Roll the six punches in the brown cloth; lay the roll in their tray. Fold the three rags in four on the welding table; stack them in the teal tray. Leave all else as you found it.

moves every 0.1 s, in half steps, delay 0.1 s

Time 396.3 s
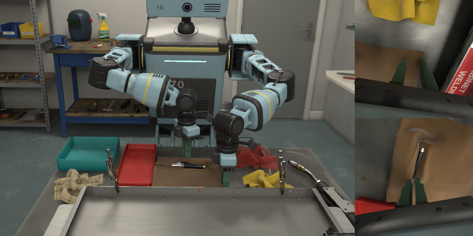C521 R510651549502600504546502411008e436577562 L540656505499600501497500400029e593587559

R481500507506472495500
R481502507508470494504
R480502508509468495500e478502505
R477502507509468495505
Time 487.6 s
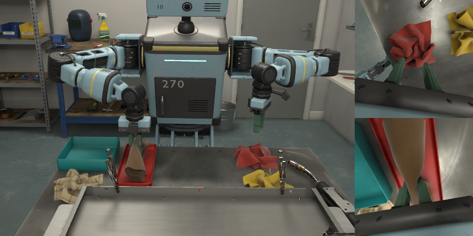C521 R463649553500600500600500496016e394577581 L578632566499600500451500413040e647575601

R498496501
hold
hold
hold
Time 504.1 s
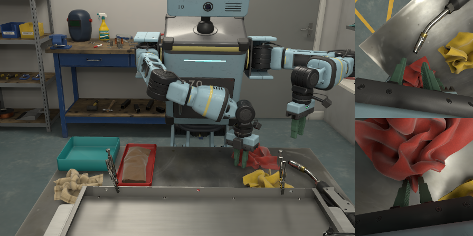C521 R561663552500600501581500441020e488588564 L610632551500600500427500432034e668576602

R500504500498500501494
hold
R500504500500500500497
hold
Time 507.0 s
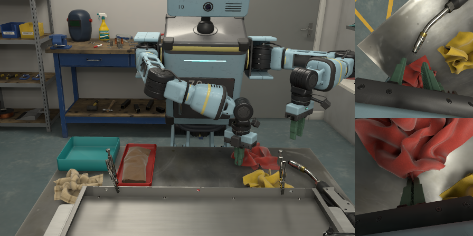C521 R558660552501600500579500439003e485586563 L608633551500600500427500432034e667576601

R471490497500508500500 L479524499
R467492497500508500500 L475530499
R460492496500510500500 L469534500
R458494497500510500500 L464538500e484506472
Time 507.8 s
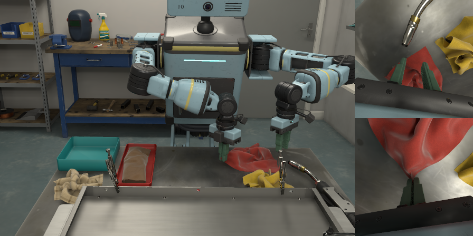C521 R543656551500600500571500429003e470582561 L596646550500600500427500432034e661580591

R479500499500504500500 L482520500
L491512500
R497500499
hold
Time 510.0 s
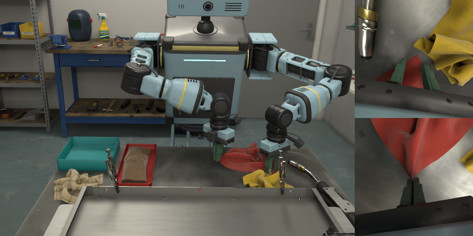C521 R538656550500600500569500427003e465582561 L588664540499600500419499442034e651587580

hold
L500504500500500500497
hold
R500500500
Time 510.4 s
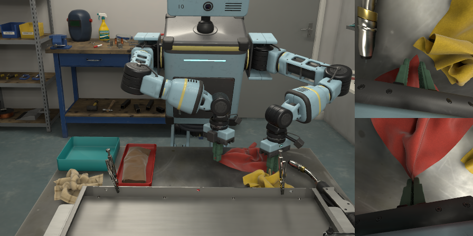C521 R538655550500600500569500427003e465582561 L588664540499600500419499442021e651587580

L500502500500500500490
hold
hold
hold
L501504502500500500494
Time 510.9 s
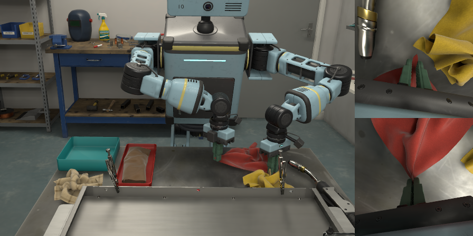C521 R539656550500600500569500427003e465582561 L588664540499600500419499442011e651587580

L501504502500500500494
hold
hold
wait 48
R498494501 L501490506
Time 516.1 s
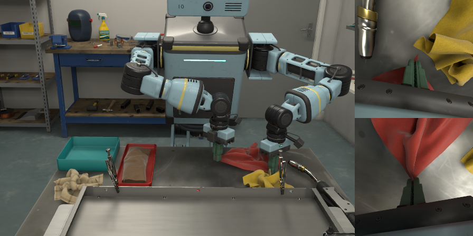C521 R539655550500600500569500427003e465582561 L588664540499600499419499442003e651587580

R496486502 L500474513502498499500
R494476501 L498456517500494500500
R492470502 L495448521500494500500
R490466503 L494442519500494500500
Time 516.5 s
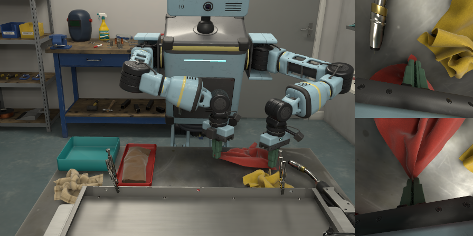C521 R538652551500600500569500427003e464580561 L588657543499600500420499440002e653585582

R488462504e487472500 L492438520500494500500
R488456502e487468500 L492436515500494500500
R488452502e486468503 L490436512502496499500e502468499
R486442503 L488432511502496499500e495464496
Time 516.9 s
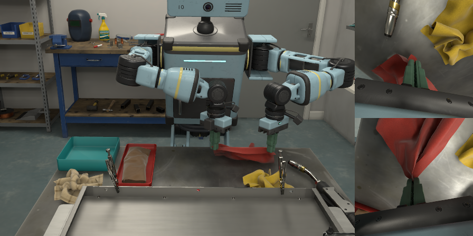C521 R535643551500600500569500427003e461575561 L586644547499600500423499436002e655580583

R483432502 L485426510500496500500e496464497
R479426504 L482424509500496500500e493466495
R479420502501502502500 L481420507500496500500
R476420501 L479422507502496499500
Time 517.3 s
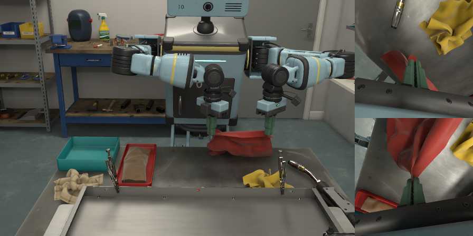C521 R531625552500600500568500427003e455564563 L582625550499600499425499434002e653571582

R474424502 L479428507
R473428500 L475432504500498500500
R471436501 L473438505500498500500
R470446500 L471448501
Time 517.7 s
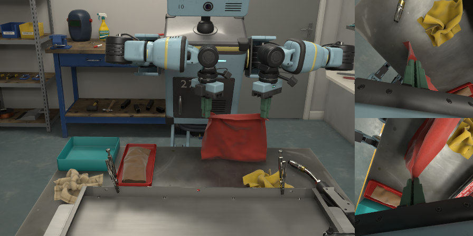C521 R526612552500600500568500427003e451558565 L577612551499600500426499433002e650566580

R466454495 L469454496e470470482
R459460485 L463460485e461468477
R453462475 L456462476
R446464465 L448464469
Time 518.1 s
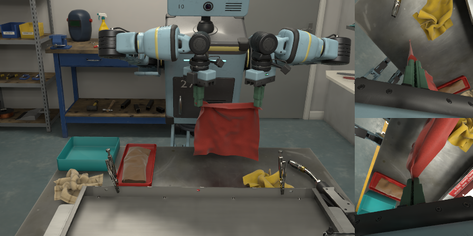C521 R518602551500600500568500427003e445553568 L570602549499600500426499432002e644559576

R440464459 L443464460
R440470454 L443468455
R442472453 L444472452
R446474456e477492512 L447476455
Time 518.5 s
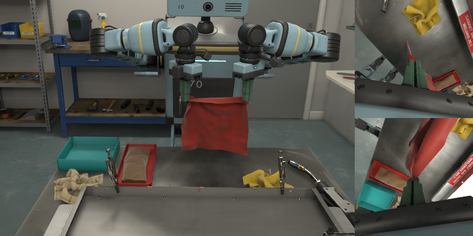C521 R506594542501600501568500427003e437553571 L558594541499600500426499433002e631555569

R452480460e480492510 L455480460
R463486467e488496508 L466486468
R473492478 L476494476
R485496488 L488498486
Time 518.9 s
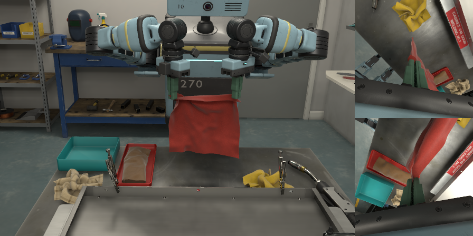C521 R497591534501600501569500427003e433552573 L548590533499600500426500433002e619552565

hold
R500500500
L504502498
hold
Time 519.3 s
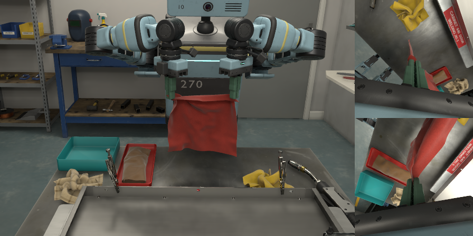C521 R495590533500600500568500427003e432552573 L547590532499600500426499433002e616552564

hold
hold
hold
R499504485 L501504484
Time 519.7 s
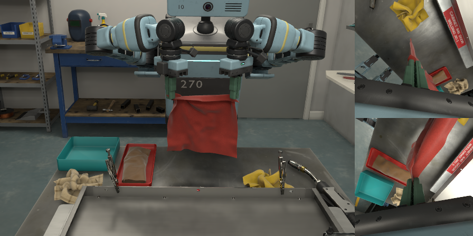C521 R495590533500600500568500427003e432552573 L547590532499600500426499433002e616552564

R499506467 L500506466
R498512454 L499512451
R497514445 L497516443
R495518442 L496522439
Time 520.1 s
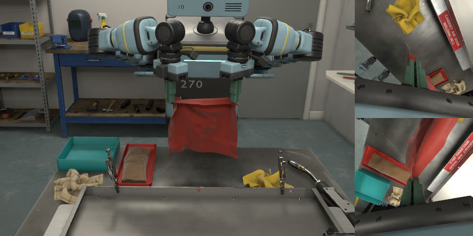C521 R495592526500600501568500427003e435553572 L546591525499600500426499432002e613553563

R497522443 L496524439
R497526447 L497528445
R499530455 L498534454
R499544467 L500546464
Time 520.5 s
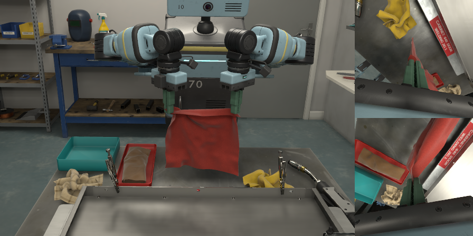C521 R494596514501600501568500427003e441556568 L545597513499600500426499432002e606556560

R500556478 L501558475
R500558491 L500560491e504522495
R500554504 L500554504
R499548525 L500548522
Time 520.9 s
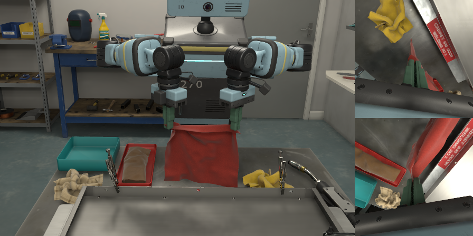C521 R494608511500600501568500427003e443562566 L545608508499600500426499433002e604561559

R501544540e467510510 L501546540
R501542554 L503542553
R503538562 L503538562
R501538567 L501540567
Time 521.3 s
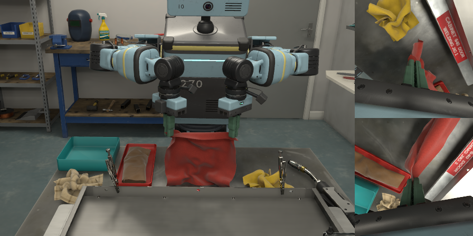C521 R495617520500600500568500427003e437565568 L545618518499600499426499432002e610565559

R502536569 L501536567
R501536567 L502536564
R501534563 L502536560
R501534558 L501536558
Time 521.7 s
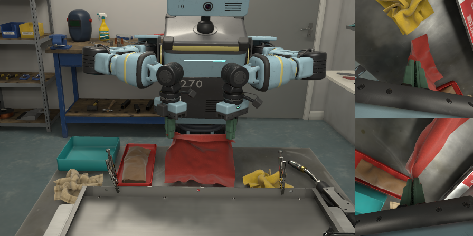C521 R495625534500600500568500427003e429568571 L546626532499600499426499432002e618568561

R501538558 L501536558
R502540560 L502538560
R502538560e486512507 L503540562
R503538562e488510506 L502540560
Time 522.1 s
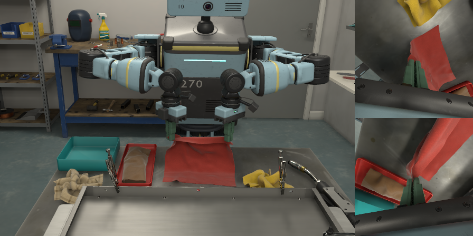C521 R496634547500600500568500427003e424572573 L546634545499600500426499432002e622572562

R501538563 L502538560e510512502
R501536558 L501536558e507512501
R501532554 L501532554e503514501
R502528548 L501530549
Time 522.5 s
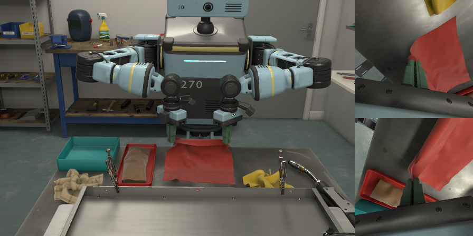C521 R496642560500600500568500427003e422575574 L547642558499600500426499432002e624576562

R501526542502500499500 L501526540
R500518531 L500520531
R500512522 L500512522
R499506512 L501506511
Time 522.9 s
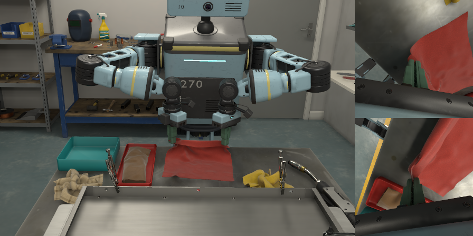C521 R496646568500600500568500427003e421578575 L547647566499600500426500432002e624579562

hold
R500500500 L500500500
hold
hold
hold
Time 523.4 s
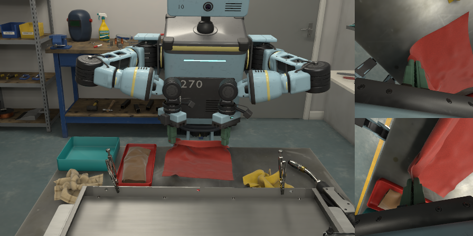C521 R496647569500600501568500427003e421579575 L547648566499600500426500432002e624579562

R503494496 L503494494
R503490492500502500500 L505490484500502500500
R504486487 L508486476
R505486484500504500500 L509486470500504500500
R506486481500504500500 L508486467500504500500
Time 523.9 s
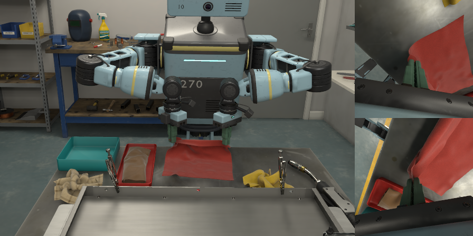C521 R497645567500600501568500426003e422578574 L548646563499600500426499433002e625578562

R502490478500504500500 L506490463500504500500
R501496475501504502500 L503494462500504500500
R500500473499506503500 L501500463500504500500
R497508468 L499508462499504498500
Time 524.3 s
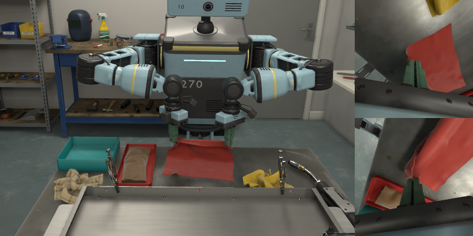C521 R498643563500600501565500424003e423577574 L549644556499600500424499435002e626577563

R494514463500504500500 L498514461499504498500
R492518459500504500500 L496518457500504500500
R493520456500504500500e505504497 L496520457500504500500e486504494
R494522458500504500500 L496522462499504498500
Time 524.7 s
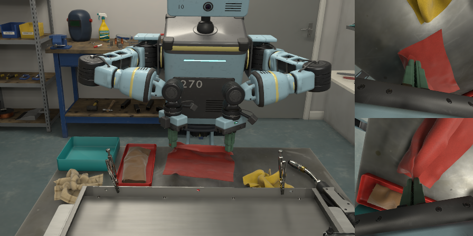C521 R497645555500600501563500422003e424578573 L548646547499600500422499438002e624579562

R493522461 L495522464
R493524465 L496524466
R494526467 L497524468
R494528467 L497528468
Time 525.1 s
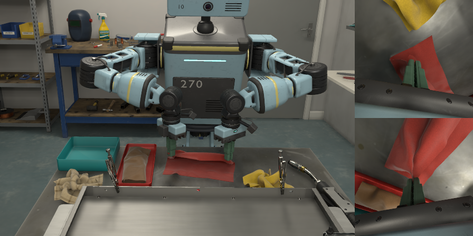C521 R496650547500600501562500421003e425580572 L547651539499600500421500439002e620581561

R494528467498500501500 L497530468
R494528471 L499528471
R496526475 L499524476
R497522481 L497520481
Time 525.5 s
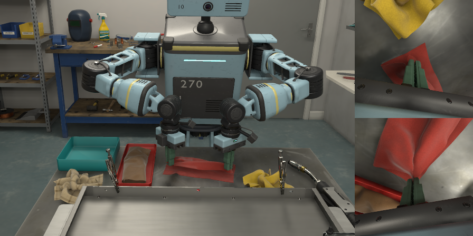C521 R495656540500600501562500421003e427583571 L546656533499600500421499439002e617584560

R495516487 L500516487
R497510495 L501508493
R499504498
L500502500
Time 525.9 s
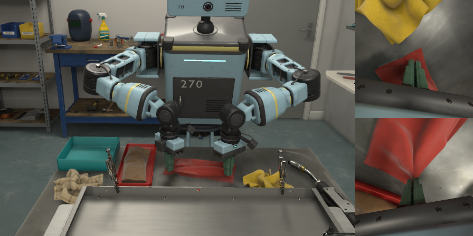C521 R495659537501600500562500421003e429585571 L546660530499600500421499439002e615586560

hold
hold
R498504501501502502500 L499502498500502500500
R498506501 L501506497
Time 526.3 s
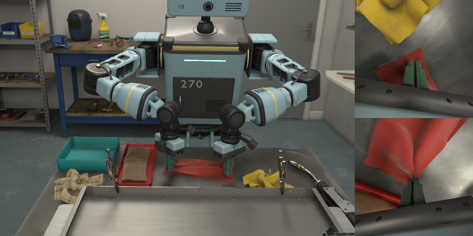C521 R495659537500600500562500421003e429585571 L546660529499600500421499439002e615586560

R499510503500504500500 L500510496500504500500
R499512503 L500512496500506500500
R499512503500504500500 L501512497
R499508503500504500500 L503510496
